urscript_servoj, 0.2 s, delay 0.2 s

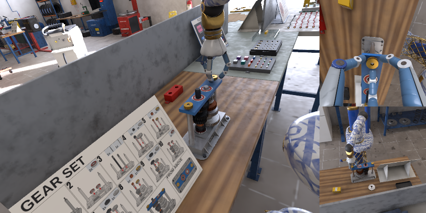R joints -21 34 -49 102 30 58 166, 502 -121 212, 0 0 -100, -91 42 0, 39, tips 0 -27 147, 23 14 147, -24 14 146. Torso joints 582. Base. Camera 231 540 555, 55 -63 -54, -81 -56 -17
servoj([-0.3664, 0.5953, -0.8490, 1.7749, 0.5192, 1.0080, 2.8961])
rq_move(186)
set_thumb([0.000, -0.027, 0.147])
set_index([0.023, 0.014, 0.147])
set_middle([-0.024, 0.014, 0.146])
set_torso([0.582])
set_base([0.000, 0.000, 0.0000])

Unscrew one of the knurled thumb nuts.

servoj([-0.3617, 0.6018, -0.8446, 1.7764, 0.5249, 1.0016, 2.8913])
rq_move(185)
set_thumb([0.000, -0.028, 0.147])
set_index([0.024, 0.014, 0.147])
set_middle([-0.024, 0.013, 0.147])
